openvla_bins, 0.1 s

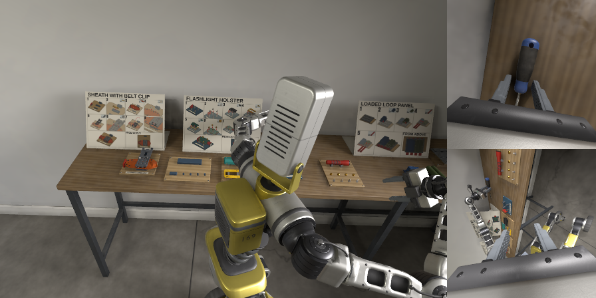R 564 136 926, -37 18 91, 31 95 -6, 52. L 384 -60 1608, 28 66 69, -4 73 -68, 43. Base. Camera 916, 4 -80 -60

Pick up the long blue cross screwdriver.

128 128 128 128 128 128 121 128 128 128 128 128 128 39 128 128 128
